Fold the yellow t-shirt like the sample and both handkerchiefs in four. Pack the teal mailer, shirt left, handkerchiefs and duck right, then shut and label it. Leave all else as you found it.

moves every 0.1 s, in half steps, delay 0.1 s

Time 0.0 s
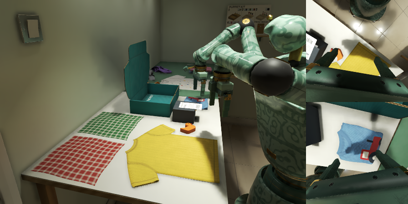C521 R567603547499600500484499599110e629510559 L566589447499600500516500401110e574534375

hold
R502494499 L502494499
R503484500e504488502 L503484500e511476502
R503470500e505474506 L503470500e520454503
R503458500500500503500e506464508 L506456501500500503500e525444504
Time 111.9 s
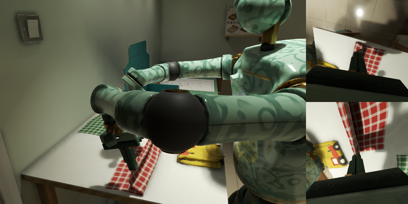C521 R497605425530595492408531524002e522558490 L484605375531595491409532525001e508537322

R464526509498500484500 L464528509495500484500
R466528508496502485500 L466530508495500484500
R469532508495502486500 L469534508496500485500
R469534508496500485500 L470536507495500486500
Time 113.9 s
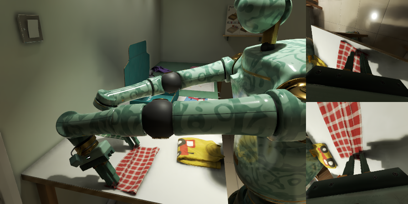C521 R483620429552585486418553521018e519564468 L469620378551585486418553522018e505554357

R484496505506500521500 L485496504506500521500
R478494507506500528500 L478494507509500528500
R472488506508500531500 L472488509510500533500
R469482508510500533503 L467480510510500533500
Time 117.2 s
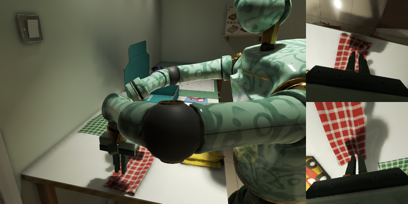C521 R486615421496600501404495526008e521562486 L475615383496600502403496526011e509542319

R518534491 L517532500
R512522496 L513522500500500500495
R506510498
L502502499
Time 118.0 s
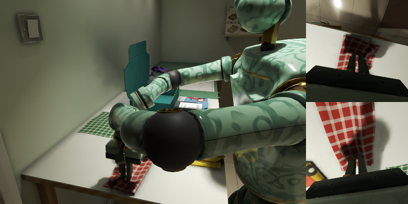C521 R489621420496600501404496526008e522566485 L478621383496600501403496526009e509544319

R500500500 L503500500
R502506499500498500500 L503508500
R502510499 L503516500
L501514502
R500498500 L501508502
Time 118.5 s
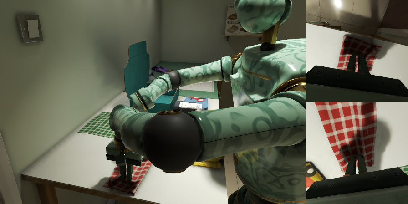C521 R489622420496600501403496526008e522567485 L478623383496600501403496526009e509545319

R502498499
L502504499500500500497
R500502500
R498502501500500500507 L500504500500500500514
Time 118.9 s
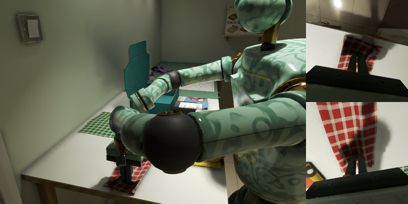C521 R489622420496600501403496526008e522567485 L478623383496600501403496526002e509545320

R496500501 L496504501
R494500502500500500510 L494504502500500500513
R491500502 L494502502
R491502502500500500508 L492502503500500500507
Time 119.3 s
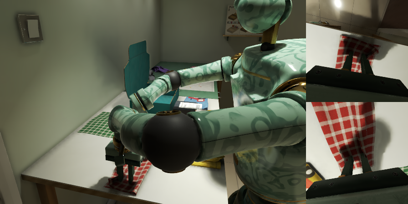C521 R488622420496600501403496525023e522567484 L477623383496600501403496526024e508545320

R491500502 L490502503
R492500503500500500508 L491502502500500500508
R492502503 L491504502
R492502503500500500507 L492504503501500502507
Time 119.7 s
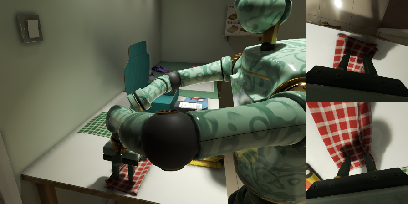C521 R486622421496600501403496525039e522567484 L475623384497600501403497525039e508546322

R491502502 L491502502
R491502502501500502508 L491504502501502502508
R490502503 L490504503
R491502504501500502508 L490504503498500501508
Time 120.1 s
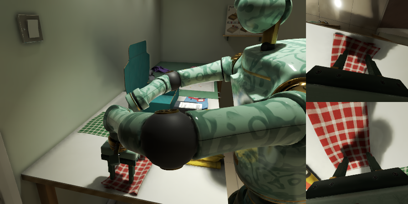C521 R484622421496600501403496525054e522567483 L474623384497600501403496526054e508546323

R491502504 L490504503
R491502504 L492502503501500502497
L494502502
hold
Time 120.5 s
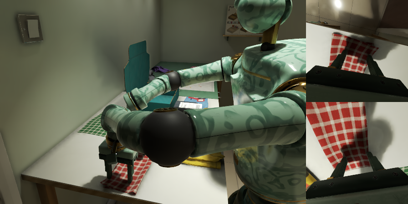C521 R482622422496600501403496525062e522567483 L472623385497600501403497526060e507546324

hold
L500504500
hold
L500504500501500502503
R500500500
R500498500 L500500500
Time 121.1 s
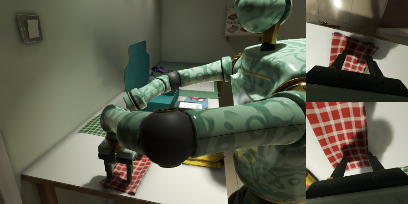C521 R482622422496600501403496525062e522567483 L472622385496600501403496526063e507546324

R500494500498500501497 L500496500498500501496
R500490500 L500490500
R500484500 L501482502501500502497
R500480500 L503478500
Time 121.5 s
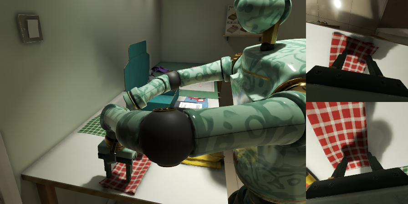C521 R482620422496600500403496525059e522566483 L471621385496600501403496526056e507545323

R501476502501502502500 L502476499
R501474502 L501474502498504501500
R504474505500500500494 L501474504498510501495
R507474512 L504476509500522500500
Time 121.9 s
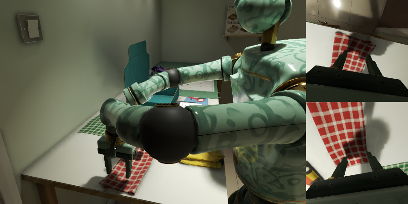C521 R482616422495600501404495526059e521562484 L472616385495600501404495527051e508542323

R510472527500500497492 L506476515499532498497
R517474542 L511478524499536498500
R521474557500500497496 L514478532499536498496
R523474568499500496500 L519478538499538498500
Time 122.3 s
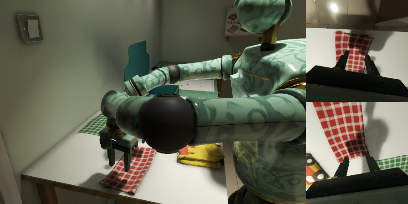C521 R485611429496600501403496526045e523559493 L473612389497600501413496548044e507539326

R525474574498500497496 L521480542499538498497
R528478577 L521484544499536498500
R529480578500500497496 L519486546499536498497
R528480574501500494500e536492561 L519488546500536497500
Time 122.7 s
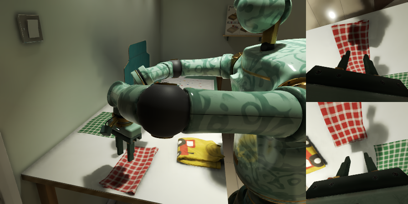C521 R490606444497600500403497526037e530555508 L477608398498600501429498570038e506536334

R525482566 L520490543500536497497
R521486557 L517494540500536500500
R517488550500500497496 L516496538500536500500
R516490545 L517502540500536500500
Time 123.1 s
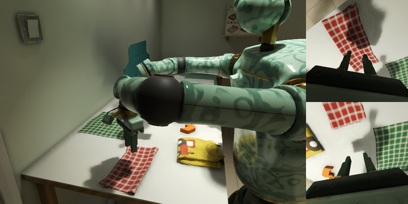C521 R495602459499600500403499526033e537554518 L481606408499600500453499588035e505535341

R516490541 L517506540500536500497
R514490539 L517510540500536500500
R513490538500502500496 L518512541500534500500
R514492535 L518514541502534499500
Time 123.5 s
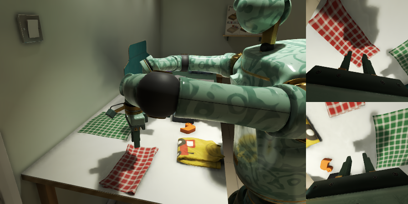C521 R497600467499600500403499526029e543553524 L484608416500600500475500597032e505536349

R512492533 L518516537503534500496
R512494529 L515518534501534502500
R510494527500498500497 L514518529500536500500
R508496524 L511518524500536500500
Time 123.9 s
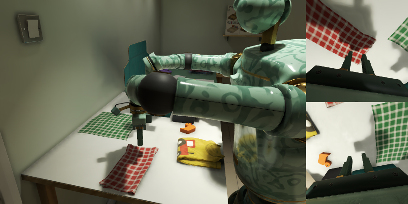C521 R500599473499600500404499526026e548552528 L488612423500600500500500600028e505538356

R506498518 L508518517501534502500
R506498511 L504516509501526502500
R504498509 L502514503502516499500
R503498508 L501514502502508499500
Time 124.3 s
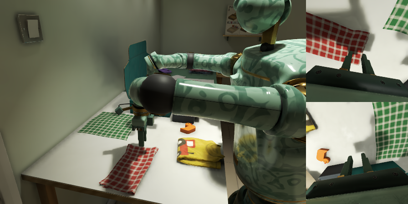C521 R501599477499600500403499526026e550552530 L489615427500600500522500598028e505540359

L501516502500504500500
R501498502 L501514502
L502510499500502500500
L502506499
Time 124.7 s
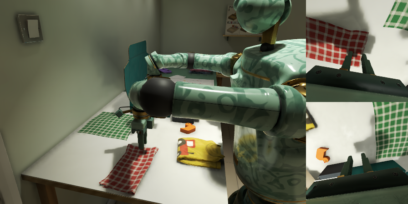C521 R501598478499600500403499526026e551552531 L489619427500600500525499597028e505542359

hold
L500500500
hold
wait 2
L502504499
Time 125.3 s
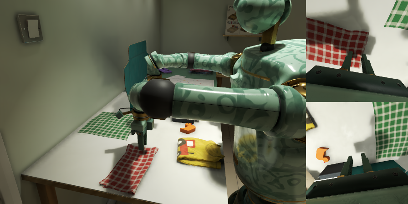C521 R501598478499600500403499526026e551552531 L489619427500600501525499597028e505543359

L500512497
L500518497
L500520497
L502518499
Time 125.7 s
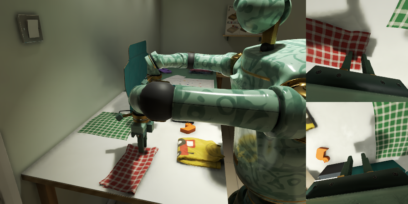C521 R501598478499600500403499526026e551552531 L489623426500600501525499597028e505545359

L502514499500502500497
L502512499500502500496
L502508499500500500500
hold
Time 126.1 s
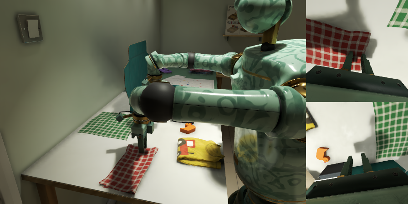C521 R501598478499600500403499526026e551552530 L489623427500600501526499597024e505545359

L502506499
L500506497500500500497
L499504496
L501504494499500498495
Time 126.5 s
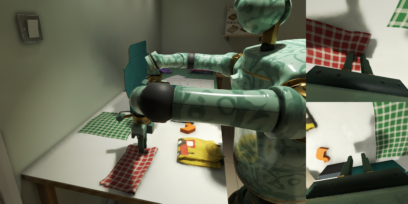C521 R501598478499600500403499526026e551552531 L489623426499600501526499597022e505545359

R500500500 L500506493
L500506493500500500496
L500506493
L500504493500500500496
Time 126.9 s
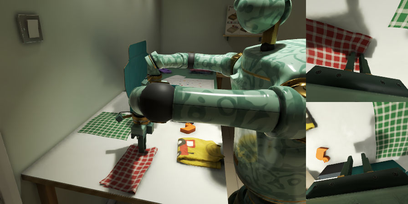C521 R501598478499600500403499526026e551552531 L489623425500600501526499597011e505545358

L500506493
L500506493499500498497
L500506493
L500506493499498498497
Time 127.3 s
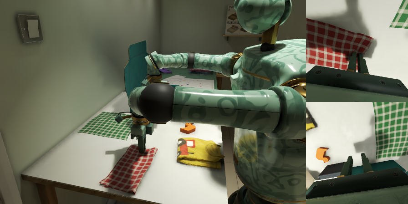C521 R501598478499600500403499526026e551552531 L488623425500600501526499597000e505545357

hold
L501506494500500500500
hold
hold
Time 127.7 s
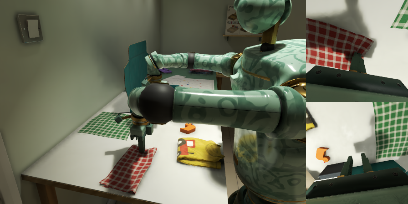C521 R501598478499600500403499526026e551552531 L488623424500600501526499597000e504544357

hold
hold
L500504497
hold
L500506497
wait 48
L500500497
L500494497497500500500
L500488497
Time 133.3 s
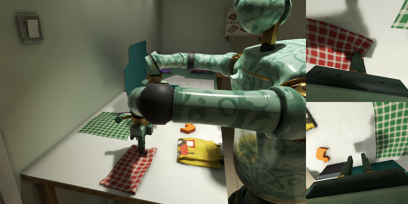C521 R501599478499600500403499526026e551552531 L488622424500600501526499597000e504544357

L502482499
L502484499
L502490499498500501500
hold
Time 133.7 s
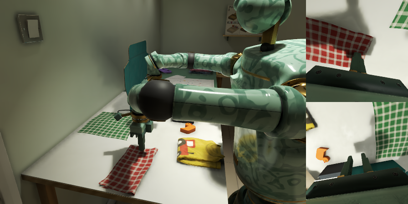C521 R501598478499600500403499526026e551552531 L488620423500600500526500597000e505542357

L501498502
hold
hold
L502500499500500500520
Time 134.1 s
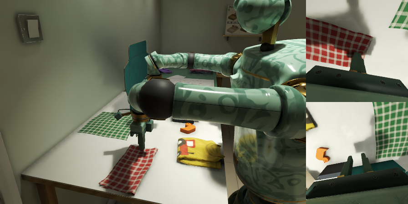C521 R501599478499600500403499526026e551552531 L488620424500600499526501597000e505542357

L500502497502500499538
L499502496
L499502496
hold
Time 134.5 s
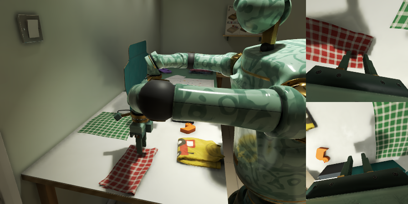C521 R501599478499600500403499526026e551552531 L488620423500600500526500597038e504542356

hold
hold
L500504500
L500510500
L500516500
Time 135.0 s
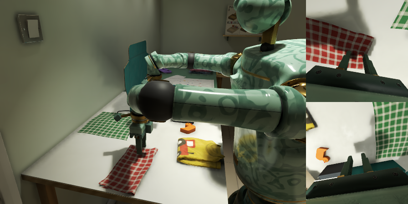C521 R501599478499600500403499526026e551552531 L488622423500600500526500597038e504543356

L502518499
L503514500
L503512500
L502510499
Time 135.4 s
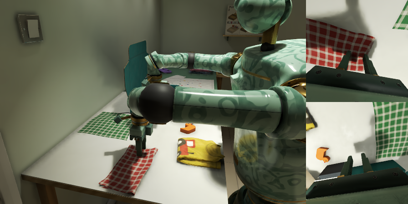C521 R501598478499600500403499526026e551552530 L488623423500600500526500597038e504544356

L502508499
hold
L502506499
L502506499500500500495
L502504499
L502504496500500500490
L502506496500500500490
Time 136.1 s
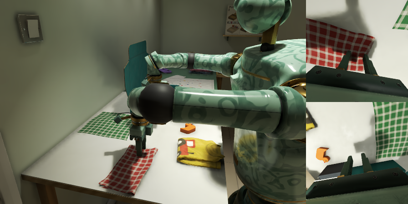C521 R501599478499600500403499526026e551552531 L488623423500600501526500597036e504544356

hold
L499506496499500498497
L501504494499500498492
L501506494
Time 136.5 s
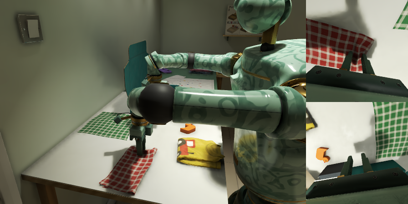C521 R501599478499600500403499526026e551552531 L488623422500600500526500597028e504544356

L501506494
L501506494500500500490
L500506493
L499506496499500498495
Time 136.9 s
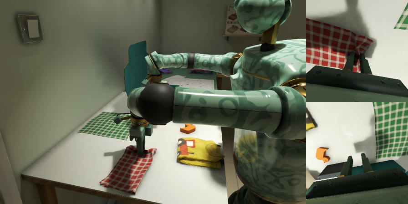C521 R501598478499600500403499526026e551552531 L487623422500600501526499597014e504544355

L499506496497500500491
L501506494498500501497
L501506494500500500497
L501506494499500498497
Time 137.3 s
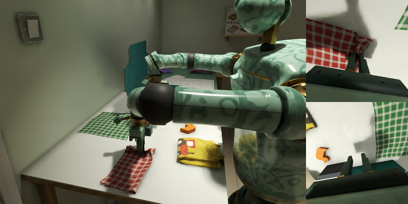C521 R501598478499600500403499526026e551552530 L487623421500600501526500597003e504544355

hold
L502506496
L502506496500500500495
hold
